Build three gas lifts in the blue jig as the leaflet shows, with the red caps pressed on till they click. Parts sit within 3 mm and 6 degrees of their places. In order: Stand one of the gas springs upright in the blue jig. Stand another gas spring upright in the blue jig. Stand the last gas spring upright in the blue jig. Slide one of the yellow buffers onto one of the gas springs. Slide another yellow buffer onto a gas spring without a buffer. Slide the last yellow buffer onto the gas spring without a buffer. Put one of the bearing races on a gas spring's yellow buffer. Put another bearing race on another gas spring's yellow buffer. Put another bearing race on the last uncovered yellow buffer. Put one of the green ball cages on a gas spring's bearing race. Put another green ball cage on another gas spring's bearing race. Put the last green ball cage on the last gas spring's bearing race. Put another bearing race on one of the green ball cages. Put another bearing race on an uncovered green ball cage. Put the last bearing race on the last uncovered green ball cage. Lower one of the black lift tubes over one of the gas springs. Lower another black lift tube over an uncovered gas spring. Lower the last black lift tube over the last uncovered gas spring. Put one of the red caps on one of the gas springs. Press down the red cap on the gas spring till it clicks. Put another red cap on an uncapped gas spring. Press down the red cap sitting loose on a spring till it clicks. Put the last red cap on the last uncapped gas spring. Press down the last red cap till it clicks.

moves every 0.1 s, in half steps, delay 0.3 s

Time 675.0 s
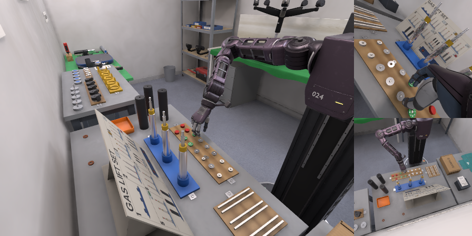C533 R524628414500600500428500431034t513516605i520562605m505563605r492534555l482533550e566552483

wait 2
R502514498
R504530500
R504544500
R504546500500500502500
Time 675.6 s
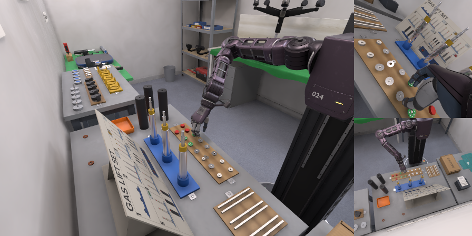C533 R523629414500600500428500431034t513516605i520562605m505563605r492534555l482533550e565553483

R502538500e486510488
R502526498t500506500i500494500m500495500
R500512498
R502506498t500506500i500494500m500495500
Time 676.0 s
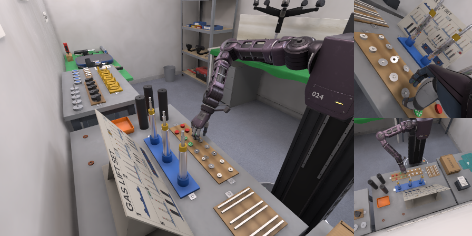C533 R524637414500600500428500431034t513516605i520562605m505563605r492534555l482533550e563556481

Rt500505500i500494500m500495500
Rt500505500i500494500m500495500
Rt500505500i500494500m500495500
Rt500500499i500499500m500494500
